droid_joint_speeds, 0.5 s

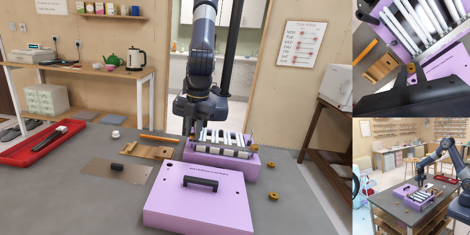R joints -5 41 86 0 54 -152, 523 43 994, -1 0 -100, 38 93 -1, 23. Torso joints 591. Base. Camera 1094 84 1290, -91 -16 -39, -20 98 6

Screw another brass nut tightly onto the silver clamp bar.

[0.00, 0.04, 0.01, 0.00, -0.05, 0.00, 0.83, 0.000, 0.000, 0.000, 0.000]
